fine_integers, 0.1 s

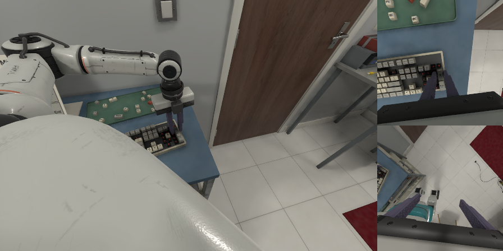R 314 -200 1265, 0 0 -100, 0 -100 0, 128. L 380 338 889, 0 0 -100, 91 -42 0, 23. Base. Head 41 49. Camera 129 52 1337, 50 44 -75, 66 -75 0
31444,-20046,126514,-31414,-1,-6,12800,37952,33776,88925,-26471,-16889,20,2306,0,0,0,7197,8495

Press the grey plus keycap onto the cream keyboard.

31441,-20046,126515,-31414,-2,-6,12800,38025,33842,89825,-26484,-16887,10,2306,-19,0,0,7196,8494
